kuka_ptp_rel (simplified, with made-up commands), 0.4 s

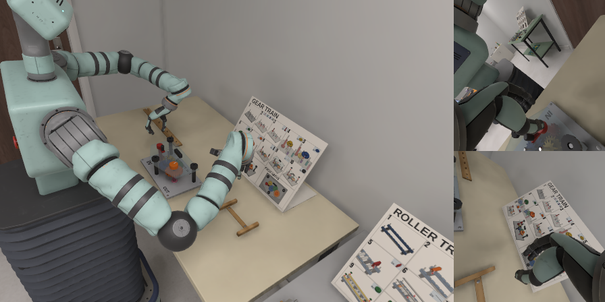R joints 28 55 -12 106 88 -87 25, 501 -301 167, -1 0 -100, 87 50 0, 28, tips 13 19 105, 20 59 105, 5 60 105. L joints 78 39 -75 94 158 -126 -73, 370 103 153, 0 0 -100, 99 -15 0, 31, tips 13 -17 105, 20 -61 106, 5 -61 105. Torso joints 287. Base. Camera -8 -872 807, 49 64 -59, 82 -56 7

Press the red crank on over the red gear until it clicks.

R: PTP_REL {A1 -0.03, A2 0.01, A3 0.03, A4 -0.02, A5 0.02, A6 0.02, A7 -0.05}
R: GRIP(28.1)
L: PTP_REL {A1 -0.84, A2 11.24, A3 2.70, A4 3.52, A5 2.23, A6 4.64, A7 3.38}
L: GRIP(31.1)
